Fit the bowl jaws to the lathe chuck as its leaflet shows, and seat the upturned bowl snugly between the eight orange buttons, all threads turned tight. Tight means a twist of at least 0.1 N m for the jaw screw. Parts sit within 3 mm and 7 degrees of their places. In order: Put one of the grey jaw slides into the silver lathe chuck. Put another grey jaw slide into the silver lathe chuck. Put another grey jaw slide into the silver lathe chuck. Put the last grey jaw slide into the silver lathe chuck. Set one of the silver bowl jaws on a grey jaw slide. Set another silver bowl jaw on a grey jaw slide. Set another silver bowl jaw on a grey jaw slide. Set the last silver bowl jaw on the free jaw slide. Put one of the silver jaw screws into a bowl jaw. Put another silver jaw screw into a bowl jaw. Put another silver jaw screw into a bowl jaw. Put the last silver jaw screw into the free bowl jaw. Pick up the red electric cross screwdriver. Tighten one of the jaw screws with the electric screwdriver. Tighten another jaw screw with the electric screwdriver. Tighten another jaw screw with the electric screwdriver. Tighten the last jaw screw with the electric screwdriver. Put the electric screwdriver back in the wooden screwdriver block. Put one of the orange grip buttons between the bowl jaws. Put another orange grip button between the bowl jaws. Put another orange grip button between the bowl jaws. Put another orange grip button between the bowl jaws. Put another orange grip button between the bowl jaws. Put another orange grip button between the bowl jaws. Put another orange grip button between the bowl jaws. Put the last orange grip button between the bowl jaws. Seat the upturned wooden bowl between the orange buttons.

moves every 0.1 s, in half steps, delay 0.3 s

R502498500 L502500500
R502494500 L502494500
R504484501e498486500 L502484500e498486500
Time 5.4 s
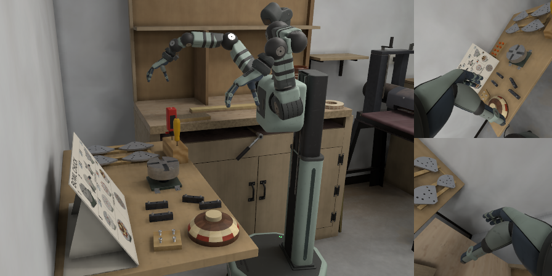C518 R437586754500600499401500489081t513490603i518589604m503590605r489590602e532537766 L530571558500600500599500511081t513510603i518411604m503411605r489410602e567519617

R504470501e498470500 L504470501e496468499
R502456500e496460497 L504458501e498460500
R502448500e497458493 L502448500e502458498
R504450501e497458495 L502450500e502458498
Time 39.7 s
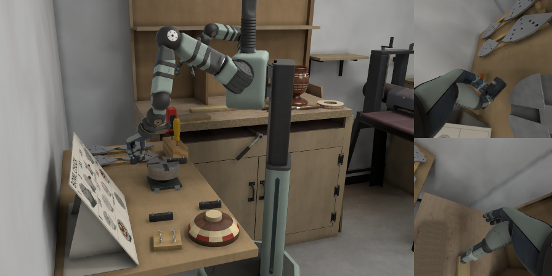C518 R473581769500600500407500536081t513490603i518589604m503590605r489590602e554531788 L433633597497600496586501450011t513471604i520448605m505448605r492464547e467523600

L515494544502564500500
L518496540500566500500
L519498537500566502500
L519500535502564502500
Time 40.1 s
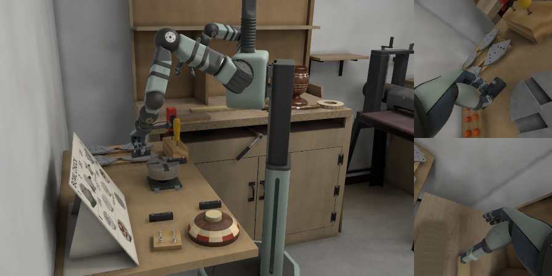C518 R472582769500600500407500536081t513490603i518589604m503590605r489590602e554531788 L435632608495600498551501414011t513472604i520448605m505448605r492464547e465525603

L518502532502564500500
L519504528500566500500
L518506524500564500500
L518506520502562500500
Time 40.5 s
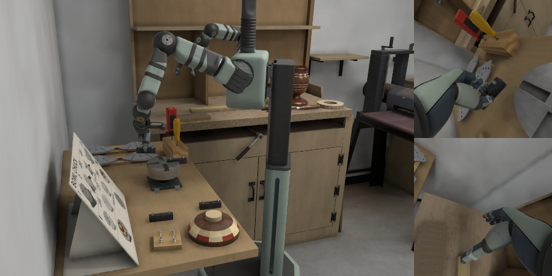C518 R473582769500600500407500536081t513490603i518589604m503590605r489590602e554531788 L439632618494600502496501400011t513472604i520448605m504448605r492464547e462530610

L517506518502556500500e492520519
L512506513500546500500e495514513
L509506508500532500500e496514511
L507506504500520500500
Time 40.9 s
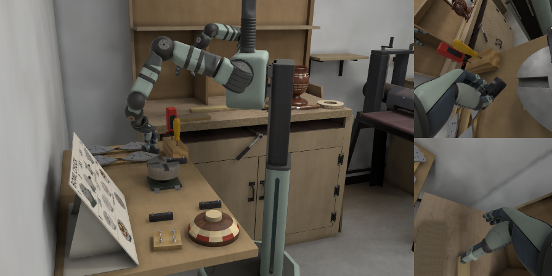C518 R472582769500600500407500536081t513490603i518589604m503590605r489590602e554531788 L443634623495600505449501414011t513472604i520448605m504449605r492464547e460534616

L504504501500510500500
L502502498
L502500498
hold
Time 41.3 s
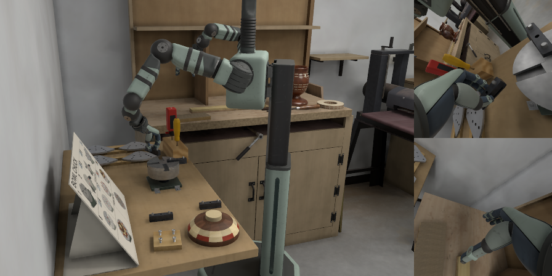C518 R473582769500600500407500536081t513490603i518589604m503590605r489590602e554531788 L444636625496600506431501427011t513472604i520448605m504449605r492464547e459536619

hold
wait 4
L505498497
L507498493500502500500
L508498489502504500500
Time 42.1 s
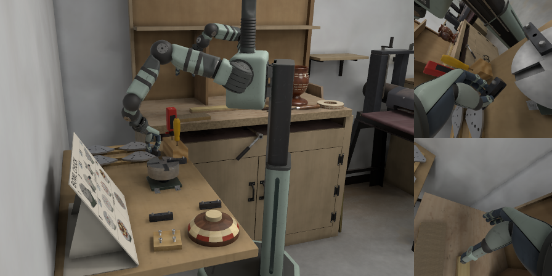C518 R473582769500600500407500536081t513490603i518589604m503590605r489590602e554531788 L444636625496600506431502428011t513472604i520448605m504449605r492464547e459537619

L508498489502504500500
L508498489500504500500
L508498489500504500500
L508498489
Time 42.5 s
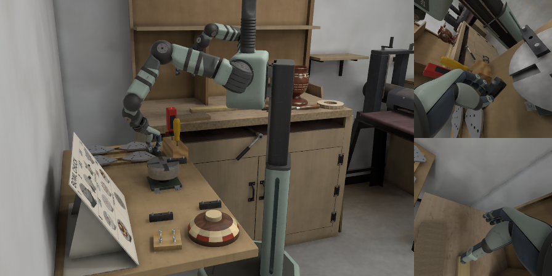C518 R473582769500600500407500536081t513490603i518589604m503590605r489590602e554531788 L446636624496600507429502429011t513472604i520448605m504449605r492464547e459537618

L508498489
L508500489
L506502491
L503506495
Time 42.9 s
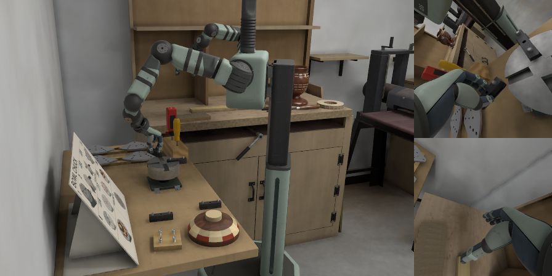C518 R473582769500600500407500536081t513490603i518589604m503590605r489590602e554531788 L447636622496600507428502430011t513472604i520448605m504449605r492464547e459537618

L501508496500502500500
L500506498500506500500
L498502498498516500500
L498500500496526499500
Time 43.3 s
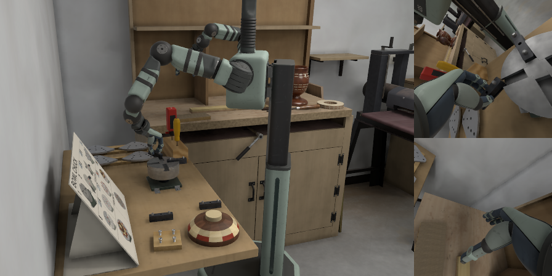C518 R473581769500600500407500536081t513490603i518589604m503590605r489590602e554531788 L447637621496600507428502431011t513472604i520448605m504449605r492464547e459537618

L502498500496532499500
L506498501498534500500
L510498500498532500500t499485494
L513498498496530499500
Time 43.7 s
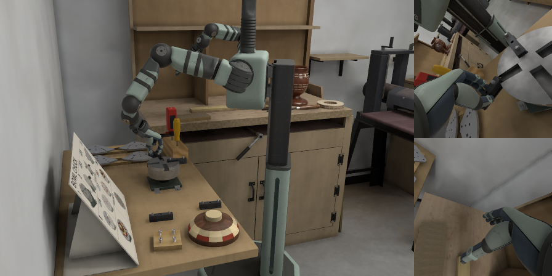C518 R473582769500600500407500536081t513490603i518589604m503590605r489590602e554531788 L447638620498600505417501445011t514472604i520448605m504449605r492464547e459540621

L513498498496526499500
L513498497496522499500
L511498494496516499500
L510498492498508500500
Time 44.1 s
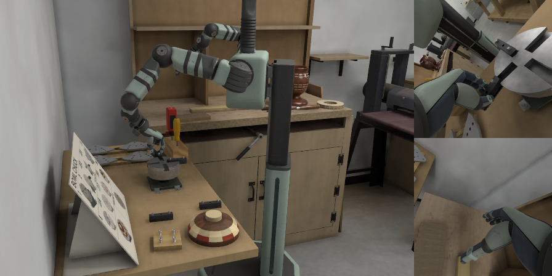C518 R473582769500600500407500536081t513490603i518589604m503590605r489590602e554531788 L449638621499600503407501463011t514472604i520447605m504449605r492464547e459541627

L508498489
L507498487498500500500
L507498487
L506498489
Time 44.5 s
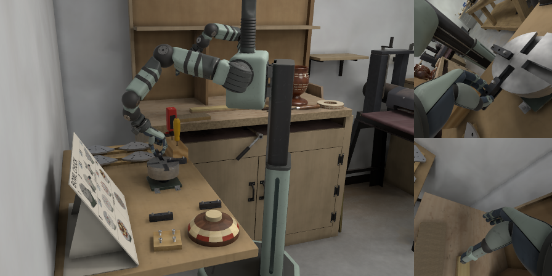C518 R473582770500600500407500536081t513490603i518589604m503590605r489590602e554531788 L451638620500600501404500472011t513472604i520448605m504449605r492464547e460541633

L506498493
hold
hold
Lt499488496i499506498m500506497
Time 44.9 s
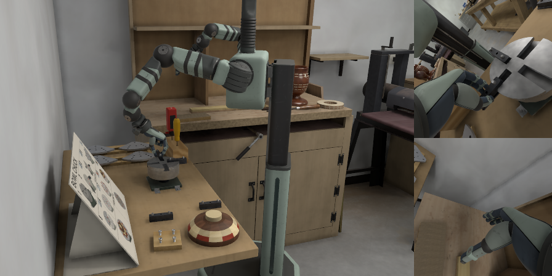C518 R473582769500600500407500536081t513490603i518589604m503590605r489590602e554531788 L452638618500600501404500472011t513472604i520448605m504449605r492464547e460542633

Lt500495499i500502499m500502499
Lt500501500i500499500m500499500
hold
Lt500501500i500499500
Li500499500m500499500
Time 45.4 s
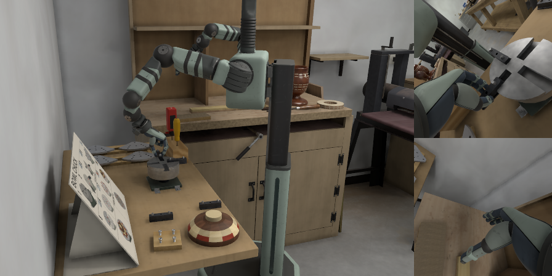C518 R473582769500600500407500536081t513490603i518589604m503590605r489590602e554531788 L452638618500600501404500472012t512473604i520448605m504448605r492464547e460542633

Lt500502500i500497500m500497500
Lt500507500i500494500m500493500r500501502
Lr500501504
Lm501496500r500501504
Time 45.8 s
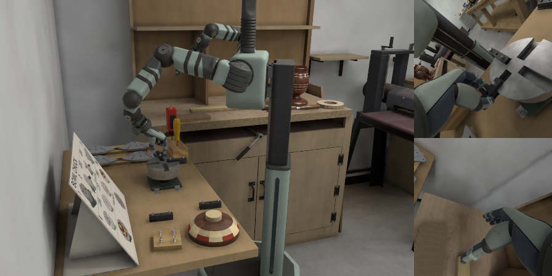C518 R473582769500600500407500536081t513490603i518589604m503590605r489590602e554531788 L452638618500600500404500472016t512475605i520446605m504446605r492464547e460541633

Lr500501505
Lr500501504
L500500498r500500503
L499500506r500500502
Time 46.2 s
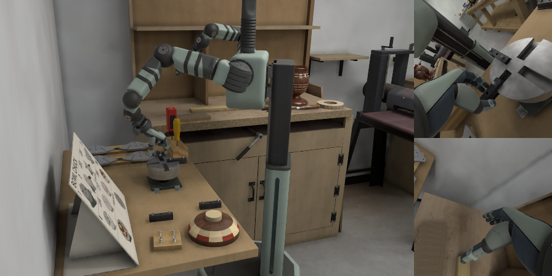C518 R473582769500600500407500536081t513490603i518589604m503590605r489590602e554531788 L452638618500600500404500472028t512481605i520441605m505440605r492466552e460541633

L497502516
L492502529500498500500
L490502541500496500500
L495502542500496502500
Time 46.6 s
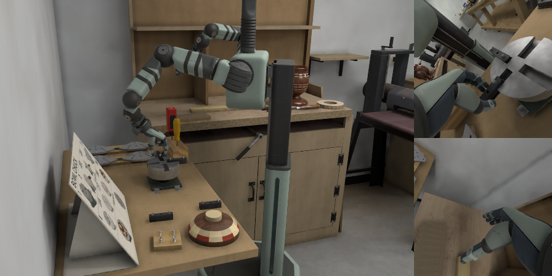C518 R473582769500600500407500536081t513490603i518589604m503590605r489590602e554531788 L451638619500600500404500472028t512481604i520441605m505440605r492466555e460542633

L505502536
L518500520500498500500
L527498506
L523498488
